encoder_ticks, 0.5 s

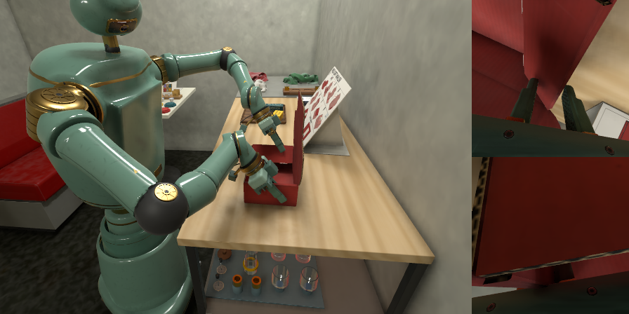R joints 76 29 -84 107 58 -99 111, 578 -100 832, 64 -2 -77, 2 100 -1, 9. L joints 107 41 -113 110 68 -56 105, 582 127 875, 54 -26 -80, 4 96 -28, 33. Torso joints 247. Base. Camera 536 -688 1300, -13 86 -50, 99 13 -4
2917,2382,1091,3262,2712,923,3305,9,3268,2509,767,3301,2826,1411,3240,33,247,0,0,2048

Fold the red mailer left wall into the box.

2898,2381,1073,3260,2647,940,3318,6,3278,2388,702,3251,2854,1254,3297,22,247,0,0,2048
